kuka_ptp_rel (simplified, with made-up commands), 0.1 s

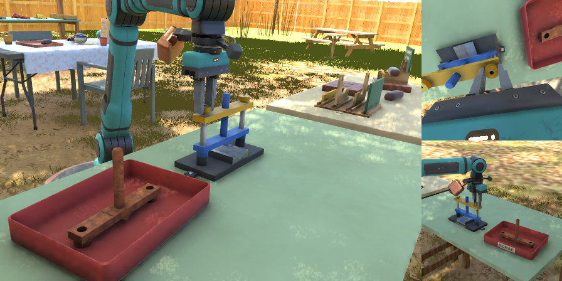R joints 11 15 77 0 88 157, 795 -135 157, 0 0 -100, 21 -98 0, 27. Base. Camera 1402 -653 372, -70 63 -35, 65 76 6

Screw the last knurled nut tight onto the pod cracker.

PTP_REL {A1 -0.01, A2 0.01, A3 -0.01, A4 0.00, A5 0.03, A6 -3.49}
GRIP(0.2)
